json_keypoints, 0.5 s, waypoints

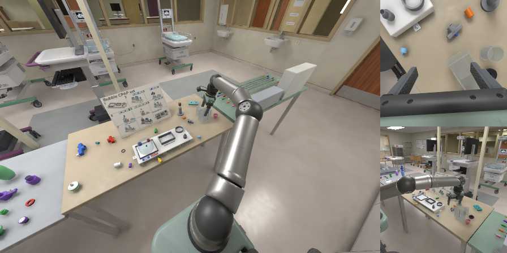R 586 -373 153, 12 23 -97, 89 -45 1, 100. Base. Camera 2 106 705, 61 -38 -69, -52 -85 0
{"arm": {"points": [572.0, -400.3, 268.7, 532.6, -345.9, 152.5, 640.3, -400.0, 153.1]}, "base": [0.0, 0.0, 0.000]}

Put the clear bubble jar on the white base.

{"arm": {"points": [572.0, -399.5, 269.0, 532.6, -345.2, 152.7, 640.3, -399.4, 153.4]}, "base": [0.0, -10.5, 0.000]}
